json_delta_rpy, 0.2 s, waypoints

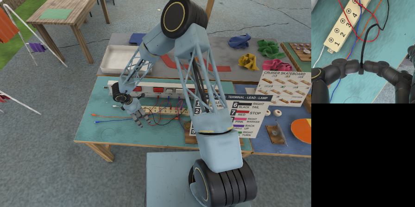R 526 302 1025, 11 -27 -96, -90 -43 2, 4, tips 0 -18 158, 30 96 175, 0 10 160, -30 94 176. Base. Head -2 57. Camera 10 202 1909, 55 -2 -83, -3 -100 0

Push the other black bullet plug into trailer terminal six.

{"arm": {"position": {"x": 24.3, "y": -63.4, "z": 15.1}, "rotation": {"roll": -15.6, "pitch": -7.8, "yaw": 8.6}, "grip": 0.00, "thumb": {"thumb_x": 0.0, "thumb_y": 11.0, "thumb_z": -6.1}, "index": {"index_x": 0.0, "index_y": -1.1, "index_z": 0.6}, "middle": {"middle_x": 0.0, "middle_y": -16.0, "middle_z": -10.0}, "ring": {"ring_x": 0.0, "ring_y": -0.3, "ring_z": 0.6}}, "head": {"pan": -0.1, "tilt": 0.0}}
